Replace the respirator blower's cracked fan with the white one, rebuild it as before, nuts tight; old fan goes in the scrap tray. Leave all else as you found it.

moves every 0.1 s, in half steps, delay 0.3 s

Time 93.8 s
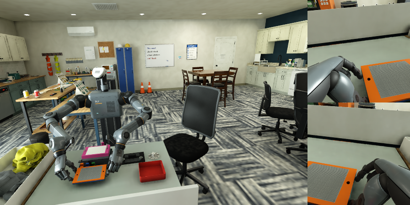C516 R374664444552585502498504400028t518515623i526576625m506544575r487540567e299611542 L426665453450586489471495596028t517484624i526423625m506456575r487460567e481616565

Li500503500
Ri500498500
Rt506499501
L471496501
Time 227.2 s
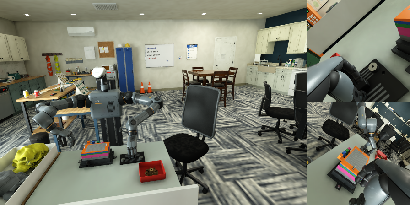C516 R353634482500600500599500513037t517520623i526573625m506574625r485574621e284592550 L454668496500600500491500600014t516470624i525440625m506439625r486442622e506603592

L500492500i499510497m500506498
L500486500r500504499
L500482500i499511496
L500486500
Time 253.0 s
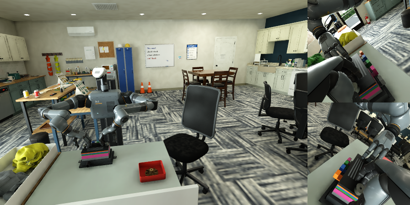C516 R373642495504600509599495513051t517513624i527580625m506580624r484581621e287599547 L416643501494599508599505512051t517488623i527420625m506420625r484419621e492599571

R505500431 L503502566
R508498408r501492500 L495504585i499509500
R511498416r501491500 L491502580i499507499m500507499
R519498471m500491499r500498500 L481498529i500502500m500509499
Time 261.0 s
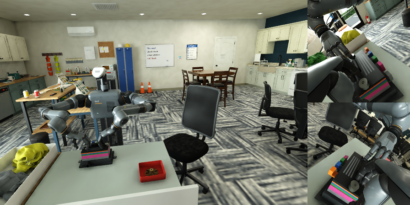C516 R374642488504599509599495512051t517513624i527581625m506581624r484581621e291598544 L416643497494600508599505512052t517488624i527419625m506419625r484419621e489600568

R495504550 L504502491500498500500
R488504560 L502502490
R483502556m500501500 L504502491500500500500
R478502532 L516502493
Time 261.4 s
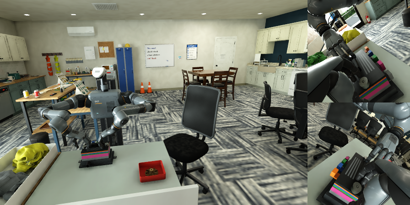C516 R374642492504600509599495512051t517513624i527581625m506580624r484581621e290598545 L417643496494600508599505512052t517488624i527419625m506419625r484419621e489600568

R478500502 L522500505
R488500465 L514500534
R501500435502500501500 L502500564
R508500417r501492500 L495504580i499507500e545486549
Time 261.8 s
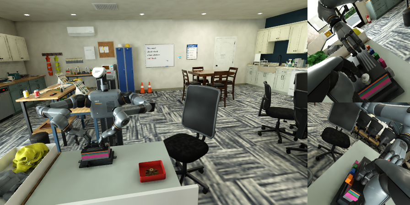C516 R370642501504600509599495512051t517513624i527581625m506581624r484583621e282597552 L419644494494599508599505513053t517488624i527418625m506419625r484419621e488601567

R511500416r500495500e557502461 L488506582i499506500e538488544
R517498468m500493500r500499500 L485504526i500501500m500506499e506496507
R519496523i499493500m500498500 L481506468m500502500r500503500
R510498524i500496500r500501500 L487504432
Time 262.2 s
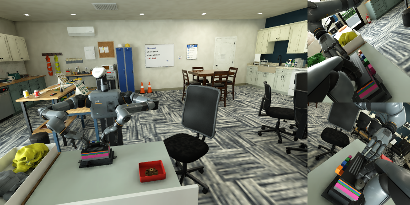C516 R371643489504599511599494514056t517513624i527587625m506584625r484581621e289599546 L418642507494600506599506513054t517488624i527419625m506416625r484416621e495599575

R501500498i500499500 L499500430
R501500492 L505500457
Ri500501500
R504498502 L503498503
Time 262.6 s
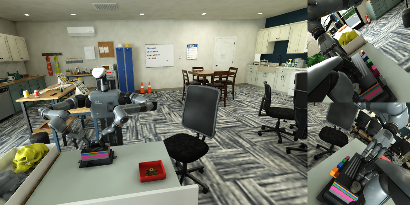C516 R373642489504599510599495512051t517513624i527580625m506581625r484581621e291598544 L415643500494599508599505513052t517488624i527419625m506419625r484419621e493600571

hold
R500500504 L501500498
R500502526 L499502491
R499502549 L501502487
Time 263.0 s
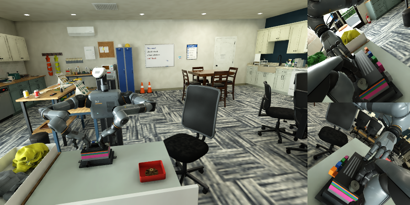C516 R374642488504599510599495512051t517513624i527581625m506581625r484581621e292599544 L416643497494599508599505513052t517488624i527419625m506419625r484419621e489600568

R491502559 L501500487
R483502556m500503501 L505500489
R476502531m500502500 L518502494
R476500501e484488513 L526502506
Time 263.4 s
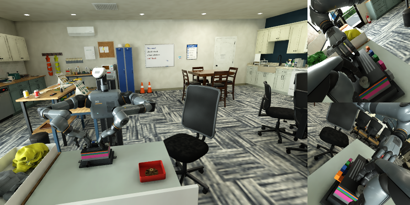C516 R373642497504599509599495512050t517513624i527581625m506580624r484581621e286598548 L417643494494599508599505513052t517488624i527419625m506419625r484419621e488601567

R488502465 L514500534
R503500434500500500500 L500500563
R508500417r501494499 L495506580i499507500e543492548
R513498417m500496500r500496500 L491508580i499506500e539486546
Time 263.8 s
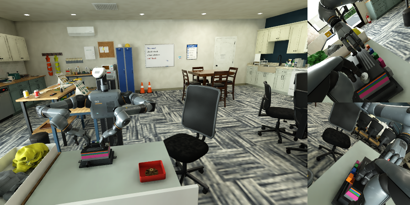C516 R369642500504599510599495513051t517513624i527581625m506581624r484585621e282597552 L420643495494600508599505513054t517488624i527415625m506419625r484419621e489601568

R523498449m500494500r500499500 L478512554i500501500
R528498484i499494500m500498500 L467508512
R517496505i500499500 L475506472r500498501
R500498515 L494504441
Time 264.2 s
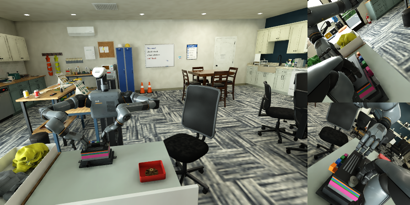C516 R372642485504599510599494513053t517513624i527583625m506582625r484581621e292598544 L418642510493600506599506513052t517488624i527420625m506419625r484419620e497598577

R493500521m500501500 L508498434
R493500521 L512500444m500499500
R497498514 L508498469
L504498491
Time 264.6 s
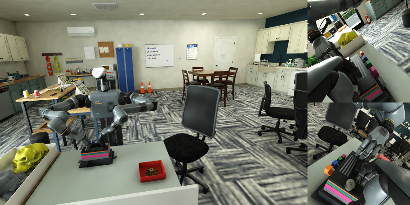C516 R374642486504599509599495513051t517513624i527581625m506580625r484581621e294599543 L415643502494599508599505513051t517488624i527420625m506420625r484419621e493600572

R502500501 L504500502
hold
hold
hold
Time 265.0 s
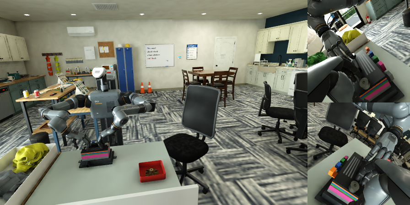C516 R374642488504599509599495513051t517513624i527581625m506581625r484581621e291599544 L416643496494599508599505512052t517488624i527420625m506419625r484419621e489601568

R500486500t500494500i501506500m500506500r499506500 L500484500t500505500i501494500m500495500r499494500
R497468501t500488500i501511500m500511500r499512500 L504468502t500511500i501489500m500489500r499489500
R481450503t500487500i501512500m500512500r499512500 L516448509t500512500i501488500m500488500r499488500e511474509
R464436504 L531434515e519466517
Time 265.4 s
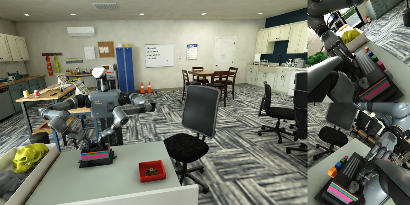C516 R374642488504599510599495513052t517513624i527581625m506581625r484581621e292599544 L416643496494599508599505513052t517488624i527419625m506419625r484419621e489601568

R449426509 L545426521e525468523
R440426510 L552426526
R445434508 L551434523
R455448505 L543448518
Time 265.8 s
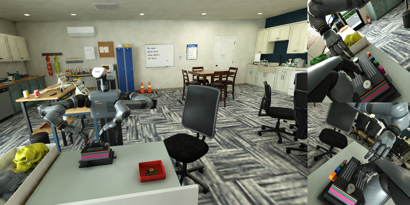C516 R369630489504599509599494513077t516500624i528593625m506594625r483593621e289595545 L421630498494600508599505513076t517499624i528407625m506407625r483406621e491596570

R469464502 L528464511
R482480501 L517478507
R491490501
L502498501
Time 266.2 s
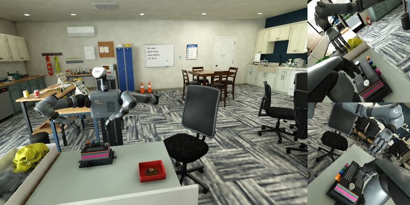C516 R357615491505599509599494513078t516499624i528594625m506594625r483594621e283589551 L432616503494600508599505513077t517500624i528407625m506406625r483406621e497590576

hold
L500500500
hold
hold
R502500501
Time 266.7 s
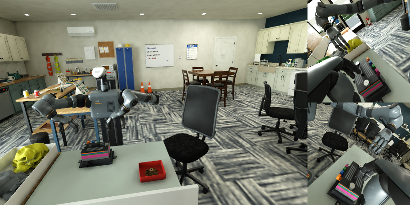C516 R356614491505599509599494513078t516499624i528594625m506594625r483594621e283588551 L433615503494600508599505513077t517500624i528407625m506406625r483406621e497589577

L501500503
hold
hold
hold
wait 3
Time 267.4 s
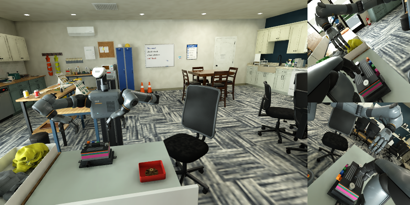C516 R356614491505599509599494513078t516499624i528594625m506594625r483594621e283588551 L433615504494600508599505513077t517500624i528407625m506406625r483406621e497589577

hold
hold
hold
hold
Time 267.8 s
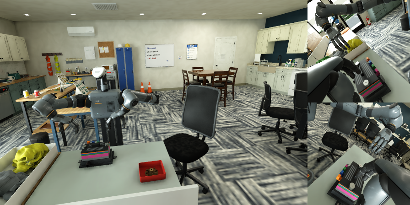C516 R356614491505599509599494513078t516499624i528594625m506594625r483594621e283588551 L433615504494600508599505513077t517500624i528407625m506406625r483406621e497589577

hold
hold
hold
hold
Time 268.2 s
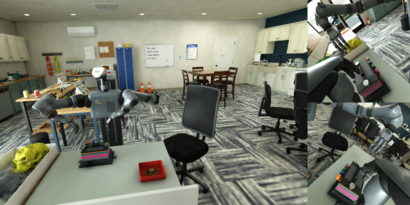C516 R356614491505599509599494513078t516499624i528594625m506594625r483594621e283588551 L433615504494600508599505513077t517500624i528407625m506406625r483406621e497589577

done
